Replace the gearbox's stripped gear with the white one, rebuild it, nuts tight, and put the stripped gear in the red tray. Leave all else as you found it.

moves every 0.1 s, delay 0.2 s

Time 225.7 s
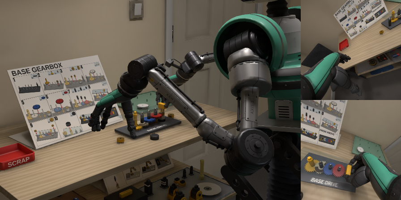C516 R514622658477596485447500585019t515528624i521574625m504550623r487558622l473560609e613571686 L475601525500600500580500440096t515512623i521394624m504394625r487393622l472396602e556600480

R500495500497500505500t501514497i500487498
R500492500498500504500t502515496m500498499l500499500
R500487500
R499484499t502516495i499487497m500498499
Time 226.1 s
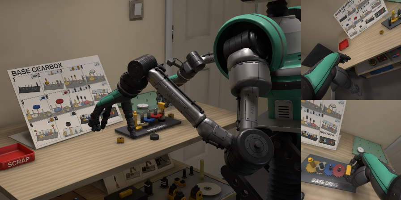C516 R514621658472595483447500585019t515528624i521573626m504549624r488556621l473559609e615571687 L475601525500600500580500440096t515512623i521394624m504394625r487393622l472396602e556600480

R499483499
R500484500
R501490501
hold
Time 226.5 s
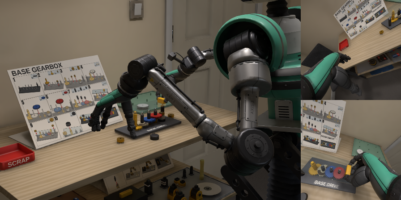C516 R513615658471594483447500585018t515528624i521574626m504548623r488555621l473558609e615569687 L475601525500600500580500440096t515512623i521394624m504394625r487393622l472396602e556600480

R500499500
R500499500499500501500
hold
hold
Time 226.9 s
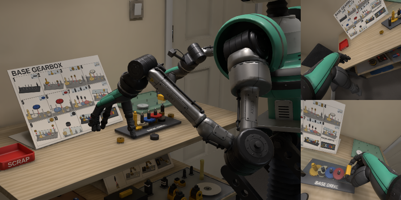C516 R514613658471594482447500585018t515529624i521574626m504548623r488555621l473558609e615569688 L475601525500600500580500440096t515512623i521394624m504394625r487393622l472396602e556600480

R495491497e492494500
R488485492500499500500
R474487483500498500500
R463494475501497500500
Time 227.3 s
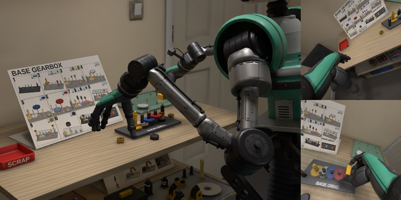C516 R510610656471594482447500585018t515529624i521574626m504548623r488555621l473558609e613567688 L475601525500600500580500440096t515512623i521394624m504394625r487393622l472396602e556600480

R456498470501497500500
R455499470501497500500e454499476
R456499470500497500500e456496474
R456498471500496500500
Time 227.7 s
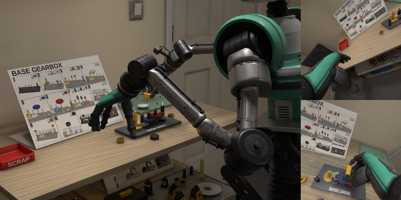C516 R495609646473594482443500582018t515529624i521574626m504548623r488555621l473558609e595568680 L475601525500600500580500440096t515512623i521394624m504394625r487393622l472396602e556600480

R456499470501496500500
R455498470501497501500
R455499470501497501500
R457501471500496501500e467492459
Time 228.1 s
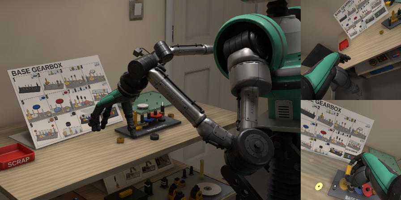C516 R476609634475595481439500579018t515529624i521574626m504548623r488555621l473558609e578567667 L475601525500600500580500440096t515512623i521394624m504394625r487393622l472396602e556600480

R462509474500497501500e472488461
R470518480501498501500e479492465
R481528488e488504473
R490533495500499501500e495512482
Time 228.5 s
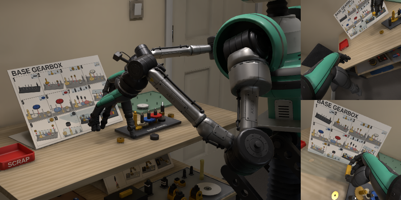C516 R460613624476595480436500577018t515529624i521574626m504548623r488555621l473558609e566564650 L475601525500600500580500440096t515512623i521394624m504394625r487393622l472396602e556599480

R497536499e500515489
R500536501e502518490
R501533500e502518490
R501527500
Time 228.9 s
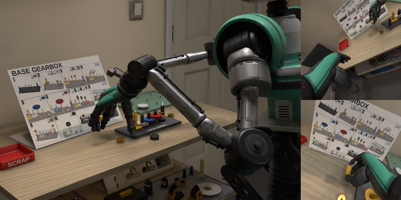C516 R457627622476595480435499576018t515529624i521574626m504548623r488555621l473558609e565569644 L475601525500600500580500440096t515512623i521394624m504394625r487393622l472396602e556599480

R501515500
hold
R500499501
hold
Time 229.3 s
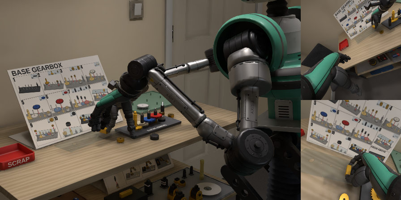C516 R458634623476595481435499576018t515529624i521574626m504548623r488555621l473558609e565573641 L475601525500600500580500440096t515512623i521394624m504394625r487393622l472396602e556599480

R500500500
R500503500
R500507500
R500509500t501515496i500485497r500501501
R501508500t501511497i500489498
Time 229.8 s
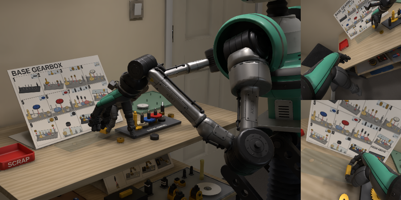C516 R458635623476595481435499576018t515529624i521574626m504548623r488555621l473558609e565574640 L475601525500600500580500440096t515512623i521394624m504394625r487393622l472396602e556599480

R501504500t500504499i500496499r500501500
R500501499t500499500i500501500m500501500l500501500
Ri499502500m500502500r500501500l500502500
Rt500498500i499502500m500503500r500502500l500503500
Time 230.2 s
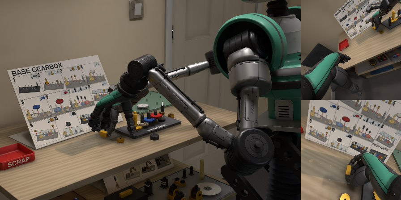C516 R458638623476595481435499576019t515528624i521574626m504548623r488556621l473558609e565575639 L475601525500600500580500440096t515512623i521394624m504394625r487393622l472396602e556599480

Rt500498500i500502500m500503500r500503500l500503500
Rt500495500i500505500m500508501r500508500l500507500
Rt500490500i500509499m500519501r500516500l498517500
Rt500489500i500510499m500524501l498518500
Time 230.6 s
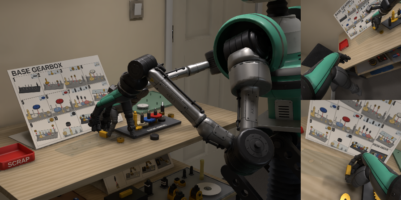C516 R458638622476595480435499576024t515526624i521577626m504551623r488558621l473561609e565575639 L475601525500600500580500440096t515512623i521394624m504394625r487393622l472396602e556599480

Rt500493500i500505499m500520501r500513500l500514500
Ri501500500m500512501r500509500
Ri500496500
R500499500i500495500
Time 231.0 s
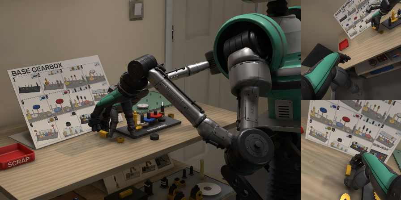C516 R458638622476595480435499576051t515515624i521586625m504576625r488575621l471580609e565575639 L475601525500600500580500440096t515512623i521394624m504394625r487393622l472396602e556599480

R500494500i500495500
R500489500i500496500
R500487501
R501489501
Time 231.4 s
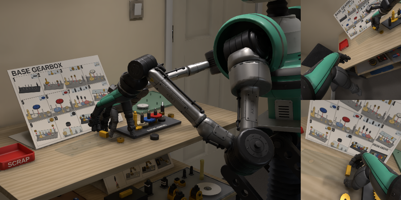C516 R458637622475595480435499576050t515515624i521581625m504579625r488579621l472581609e565574640 L475601525500600500580500440096t515512623i521394624m504394625r487393622l472396602e556599480

R501494500
hold
hold
hold
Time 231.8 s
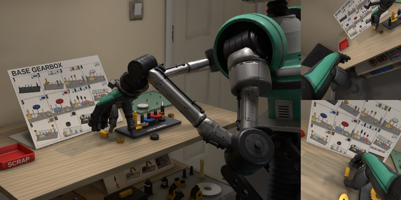C516 R458633623475595480435499576049t515515624i521579625m504579625r488579621l472581609e565573642 L475601525500600500580500440096t515512623i521394624m504394625r487393622l472396602e556599480

R500499500
hold
hold
R500499500
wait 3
Rt500499501i500501501m500499500
Rt500493501i499508501m500491497r500494498l501499500
Rt500484501i496517501m501474480r501474487l503483497
Rt500478499i495522498m502467461r502463467l506463482
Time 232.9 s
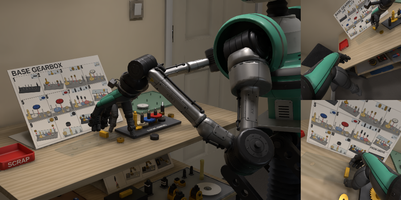C516 R458633623476595480435499576051t515513625i521582626m504577625r488578621l472581609e565573642 L475601525500600500580500440096t515512623i521394624m504394625r487393622l472396602e556599480

Rt500479498i495518497m502476456r502469453l506460461
Rm501490470r502487461l504475457
Ri499504499m501499488r501498478l501493469
Rm500500495
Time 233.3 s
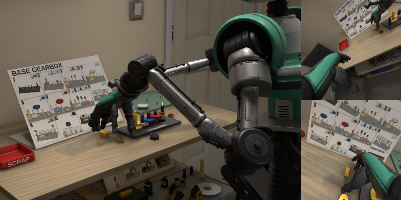C516 R458633623476595480435499576071t515488623i515605624m506543577r490540572l479537568e565573642 L475601525500600500580500440096t515512623i521394624m504394625r487393622l472396602e556599480

Rm500500498l500501496
Rr500500498
R500493500l500501499
R500481500
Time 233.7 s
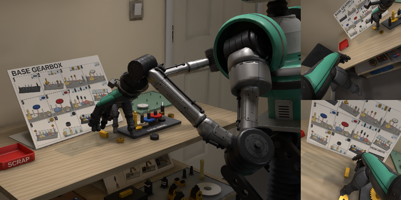C516 R458633623476595480435499576072t515488623i515606624m506544575r490540567l479538561e565573642 L475601525500600500580500440096t515512623i521394624m504394625r487393622l472396602e556599480

R503468502t500511502i500495502e500486515
R508460506501499500500t501517502i500489502e503482523
R516463511502495498500t500516501i500489501
R523474516504489497500t500512500i500488500
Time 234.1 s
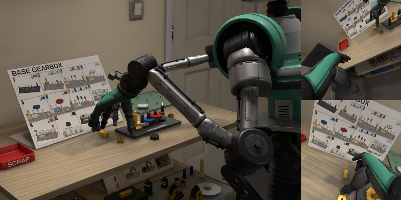C516 R459622623475595481435498576061t515496624i515601625m506544574r490540566l478539560e566568647 L475601525501600500580500440096t515512623i521394624m504394625r487393622l472396602e556599480

R529487521506485496500t500511500i500489500
R533494524507483496500t500513500i500488500
R537498526507483496500t500515500i500488500e530494541
R538499526506483496500i500489500
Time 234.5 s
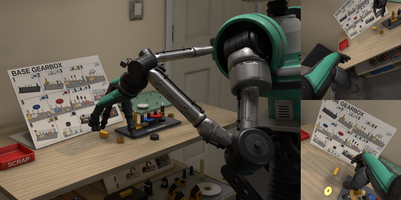C516 R472614632484598485420496560034t515514625i515583626m506544574r490540566l478539560e574565663 L475601525501600500580500440096t515512623i521394624m504394625r487393622l472396602e556599480

R538499526506483495500t500508500i500488500
R538499526506483495500t501500500i500494500
R539500526506482495500t500503499i500494499m500500499r500500499l501500499
R539500526507482495500t500500499i500498500m501500500r499500500l501500500e537489526
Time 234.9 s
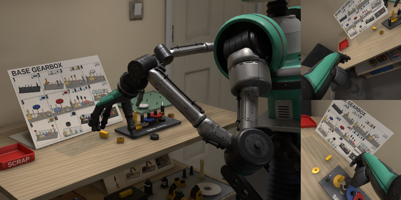C516 R486614641491599491409496542020t515523625i515572626m506543574r490540566l478539560e588563677 L475601525500600500580500440096t515512623i521394624m504394625r487393622l472396602e556600480

R536501525506483496500t500504500i500495500m501500500e535488522
R533504523506485496500m500500501
R525510517504489497500
R514518509502494498500t500505499i500494499m499500499r501500499l500500499
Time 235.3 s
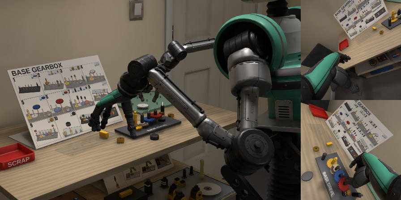C516 R501615652498600499402499520015t515525624i515568625m507543574r489540566l479539560e602559686 L475601525500600500580500440096t515512623i521394624m504394625r487393622l472396602e556600480

R505519503t500501500i499500500m500501500r501500500l500500499
Rl501500500
Rm500500501l500500501
Ri500501500
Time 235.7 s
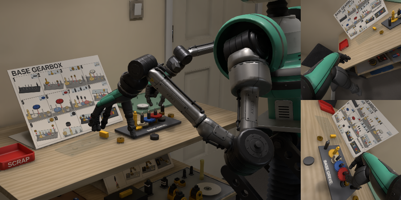C516 R505621654500600500401500515012t515528624i515566625m506544574r490540566l479539559e606561687 L475601525500600500580500440096t515512623i521394624m504394625r487393622l472396602e556600480

hold
R500504500
R500512500
R500518500
R500518500
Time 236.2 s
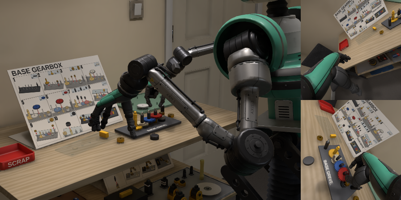C516 R505623654500600500401500515013t515527624i515567625m506543575r490540566l479539560e606562687 L475601525500600500580500440096t515512623i521394624m504394625r487393622l472396602e556600480

R500513500
hold
hold
hold
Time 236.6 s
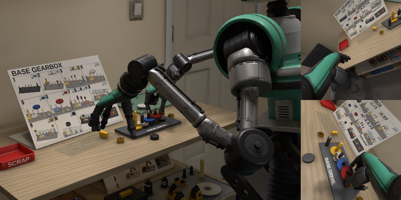C516 R505628654500600500401500515013t515527624i515567625m506543575r490540566l479539560e605565686 L475601525500600500580500440096t515512623i521394624m504394625r487393622l472396602e556600480

Rt500505500i500495500
R500500500
Ri500495500
Rt500504500i501495500
Rt500504500i501495500
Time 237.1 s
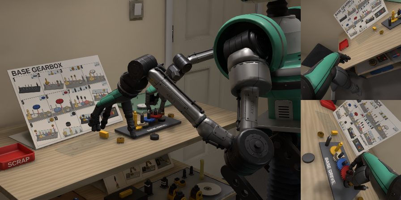C516 R505628654500600500401500515006t515532624i515562625m506543575r490540566l479539560e605565686 L475601525500600500580500440096t515512623i521394624m504394625r487393622l472396602e556600480

Rt500504500i501495500
Rt500501499i500498499
Rt500506498i501494498m500500498r500500499l500500498
Rt501511496i502489496m500500497r500500497l501500497
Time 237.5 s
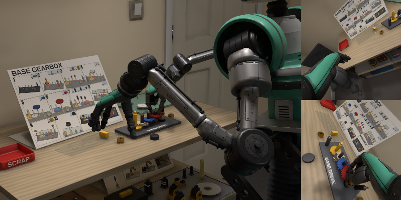C516 R505628654500600500401500515003t515533624i516559626m506543575r490540566l479539560e605565686 L475601525500600500580500440096t515512623i521394624m504394625r487393622l472396602e556600480

Rt501513496i502488496
R500494500m500500497r500500497l501501497
R500483500m500500497r500500497
R501474499500501500500m500500497l500500498e501486503
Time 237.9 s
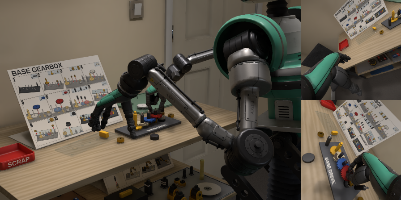C516 R505628654500600500401500515001t515535624i516558625m506544572r491540563l479539557e605565686 L475601525500600500580500440096t515512623i521394624m504394625r487393622l472396602e556600480

R504471496500502500500m500500497r499500497l500500498
R511477489500507500500
R522488478500513500500m500500497r500500497l500501498
R529497471500518501500
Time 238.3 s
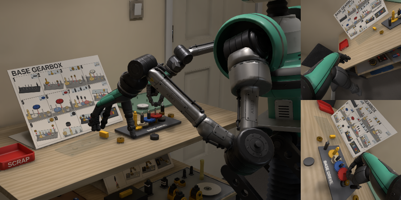C516 R507617652500600500402500519001t515535624i516558625m506544568r490540560l479540554e606560687 L475601525500600500580500440096t515512623i521394624m504394625r487393622l472396602e556599480

R530503470500519501500m500500497r500501498l500501498e496507498
R526510474500517500500
R520519480501512500500t502512496m500501497r500501499l500501498
R513528487501507500500
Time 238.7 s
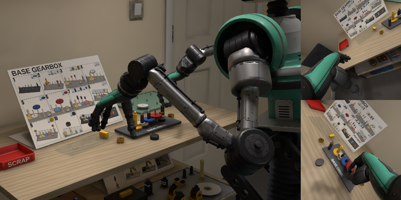C516 R519619640498600501411498545001t515535624i516558625m506544565r490541557l478541552e606563687 L475601525500600500580500440096t515512623i521394624m504394625r487393622l472396602e556600480

R507535493r500501499
R503537498
R501533499e500512495
R500524499r499501499e500506497
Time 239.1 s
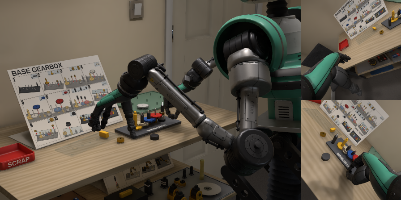C516 R522631637498600502412498548002t516535624i516558625m506545563r490542557l478542551e605570684 L475601525500600500580500440096t515512623i521394624m504394625r487393622l472396602e555600480

R500511500e500502499
hold
hold
hold
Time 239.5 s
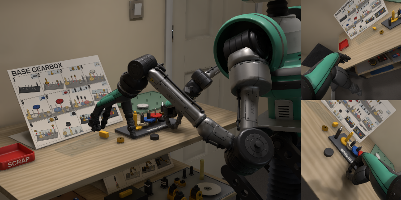C516 R522638637498600501412498548002t516535624i516558625m506545563r490543556l478542551e604572683 L475601525500600500580500440096t515512623i521394624m504394625r487393622l472396602e556600480

R500503500499500499500
R500506500
R500507500499499499500
R500507500499499499500t501509498i501491497
Rt500503499i500497499
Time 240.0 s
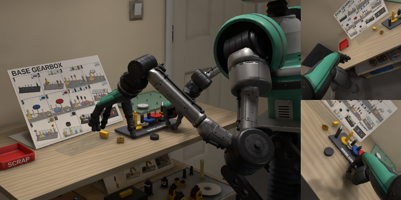C516 R522639637499600501412499548002t516535624i516558625m506545563r490543556l478542551e605573683 L475601525500600500580500440096t515512623i521394624m504394625r487393622l472396602e556600480

Rt500499500i500501500
Rt500499500i500502500
Rt500498500i500502500
Rt500498500i500502500
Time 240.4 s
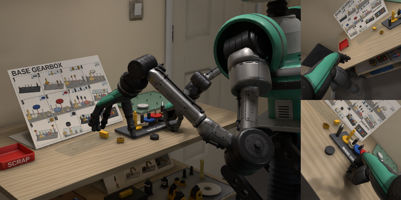C516 R522641637500600500412500547004t515533624i516560625m506545563r490543556l478542551e605573683 L475601525500600500580500440096t515512623i521394624m504394625r487393622l472396602e556600480

Rt500495500i499506500m500500502r500499501l500499501
Rr501497503
Rt500496500m500499507r500498506l501498505
Rm500499504l501499504
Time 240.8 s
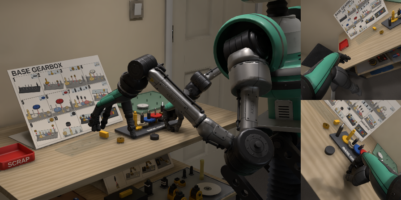C516 R522641637500600500412500547012t515528624i515566625m506545565r490540558l478541552e605573683 L475601525500600500580500440096t515512623i521394624m504394625r487393622l472396602e556600480

R500498500m500499507r500500503
R500489500m500500505r500500502l501498503
R500478501m500500505r500500502l501499503
R500465501r500500502
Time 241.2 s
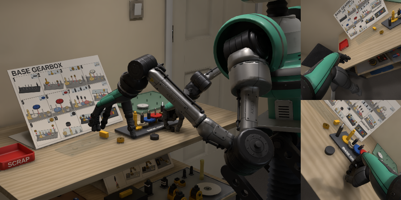C516 R522638637500600500412500547013t515527624i515567625m507543572r490540562l479539556e605573683 L475601525500600500580500440096t515512623i521394624m504394625r487393622l472396602e556600480

R499456501r500500502e498480506
R491453504r500500502l500500501e494477505
R481456508r500500502l500500501e490479502
R468470514l500500501e485485497
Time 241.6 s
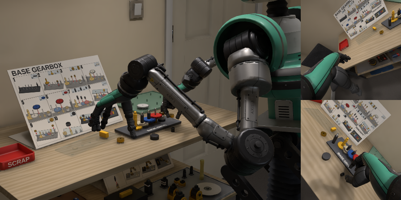C516 R519621638500600500412500547013t515527624i515567625m507543574r490540565l479539558e604565685 L475601525500600500580500440096t515512623i521394624m504394625r487393622l472396602e556600480

R458485518e480491493
R455497520
R459504518
R474513512
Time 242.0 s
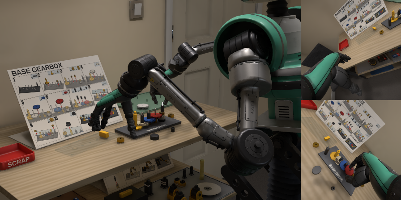C516 R505615645501600500412501547013t515527624i515567625m507543574r490540566l479539559e597561683 L475601525500600500580500440096t515512623i521394624m504394625r487393622l472396602e556600480

R489519505
R499515501
R501507500
hold
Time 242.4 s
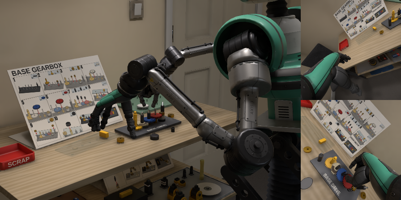C516 R498620648501600499412501547013t515527624i515567625m507543574r490540566l479539559e593564680 L475601525500600500580500440096t515512623i521394624m504394625r487393622l472396602e556600480

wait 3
R500500500
hold
hold
R500508500
R500515500
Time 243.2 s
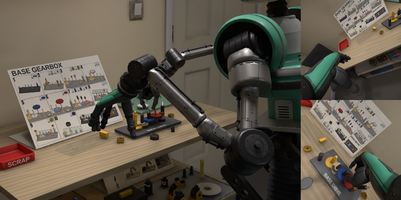C516 R498621648500600500412500547013t515527624i515567625m507543574r490540566l479539559e593564680 L475601525500600500580500440096t515512623i521394624m504394625r487393622l472396602e556600480

R501519499
R500516500e499504497
R500510500e498501498
hold
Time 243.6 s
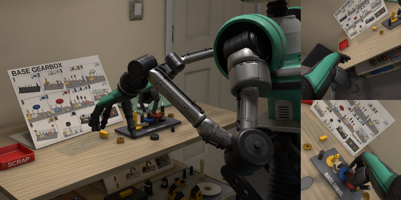C516 R498627648500600500412500547013t515527624i515567625m507543574r490540566l479539559e593567679 L475601525500600500580500440096t515512623i521394624m504394625r487393622l472396602e556600480

hold
Rt500502500i500497500
Rt500504500i500495500
Ri500495500
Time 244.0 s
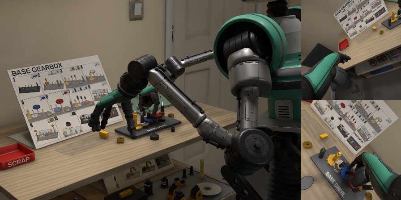C516 R498629648500600500412500547013t515527624i515566625m507543574r490540566l479539559e593567679 L475601525500600500580500440096t515512623i521394624m504394625r487393622l472396602e556600480

Rt499504500i500495500
Rt500503500i501495500
Rt500503500i501495500
Rt500504500i501494500
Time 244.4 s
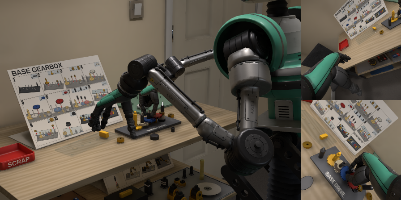C516 R498628648500600500412500547004t515532624i516560626m507543574r490540566l479539559e593567679 L475601525500600500580500440096t515512623i521394624m504394625r487393622l472396602e556600480

Rt500499500i500498499
Rt500504499i500494498r500500499
Rt501509497i501489496m500500497r500500497l500501498
R501498500t501513496i502486495l501500497
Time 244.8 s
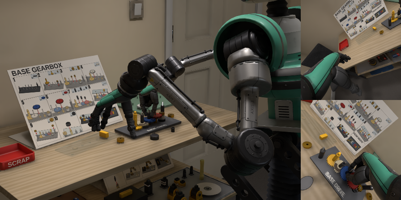C516 R498628648500600500412500548003t515533624i516558626m507543574r490540566l479539559e593567679 L475601525500600500580500440096t515512623i521394624m504394625r487393622l472396602e556600480

R501490500i502487495m500500497r500500497
R501480500i502486495m500500497r500500497l501501497
R500473500m500500497r500500497l501500497
R502472498m500500497r500500497
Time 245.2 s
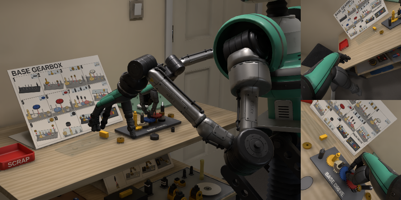C516 R498625648500600500412500547002t515534624i516557625m507544570r490540562l479539556e594565680 L475601525501600500580500440096t515512623i521394624m504394625r487393622l472396602e556600480

R511477488t501512496m500500497r500500497l500500498
R521484477501501500500e502493503
R529494469i502487495m500500497r500501498l500501498e502497502
R532504466501500501500e502504500
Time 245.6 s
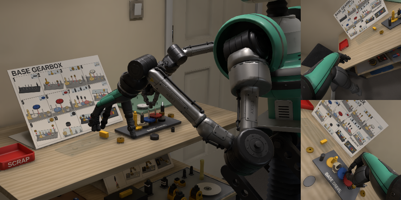C516 R504615642499600500412499548002t515534624i516557625m507544567r490540559l479540553e594562681 L475601525500600500580500440096t515512623i521394624m504394625r487393622l472396602e556600480

R526517471t502513496m500500497r500501498l500501499e502511498
R517526480e500514496
R509533490e500515496
R504536496i502488496m500501499r499501499l500501499e501516496
